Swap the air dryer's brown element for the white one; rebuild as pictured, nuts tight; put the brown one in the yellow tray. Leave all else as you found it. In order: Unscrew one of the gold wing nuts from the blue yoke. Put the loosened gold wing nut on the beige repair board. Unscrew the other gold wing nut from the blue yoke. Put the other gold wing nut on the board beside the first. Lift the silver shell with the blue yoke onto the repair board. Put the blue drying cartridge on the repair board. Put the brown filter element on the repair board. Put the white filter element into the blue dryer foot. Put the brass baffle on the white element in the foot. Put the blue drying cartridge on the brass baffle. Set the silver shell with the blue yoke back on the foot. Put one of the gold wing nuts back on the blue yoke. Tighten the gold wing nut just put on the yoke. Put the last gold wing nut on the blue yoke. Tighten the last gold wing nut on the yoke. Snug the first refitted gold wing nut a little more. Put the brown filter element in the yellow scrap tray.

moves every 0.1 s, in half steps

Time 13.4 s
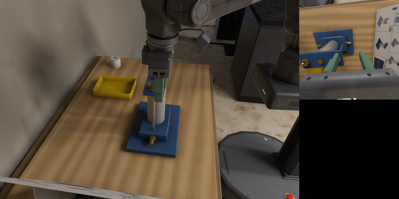C538 R505591370499600500481500402055e587514411

R485498541
R471498532
R461498522
R460498506
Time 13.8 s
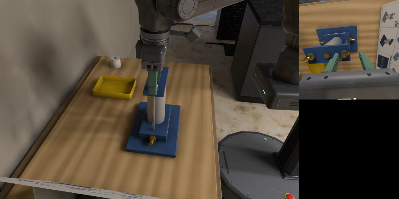C538 R500591377500600500481500402056e584515413

R461498486
R474498469
R494498458
R514498461
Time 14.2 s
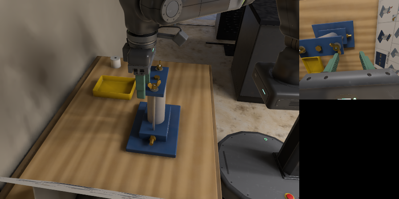C538 R494591372500600501481501402056e579523409

R532496472
R544496487
R548496498
R545496512
